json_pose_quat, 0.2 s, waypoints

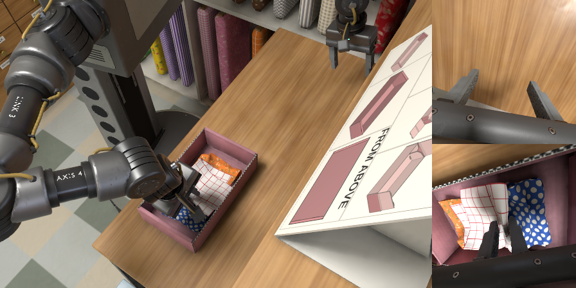R 370 -364 40, 7 33 -94, -21 -92 -33, 18. L 629 91 112, 21 -4 -98, -95 22 -21, 80. Base. Camera 647 -710 887, -27 49 -83, 92 38 -8
{"right": {"position": [0.370, -0.364, 0.040], "rotation": [0.169, -0.979, 0.109, -0.018], "gripper": 0.018}, "left": {"position": [0.629, 0.091, 0.112], "rotation": [0.068, -0.621, 0.777, -0.080], "gripper": 0.080}, "base": [0.000, 0.000, 0.000]}

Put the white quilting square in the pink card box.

{"right": {"position": [0.369, -0.368, 0.040], "rotation": [0.153, -0.982, 0.109, -0.018]}, "left": {"position": [0.629, 0.092, 0.112], "rotation": [0.069, -0.621, 0.777, -0.080]}}
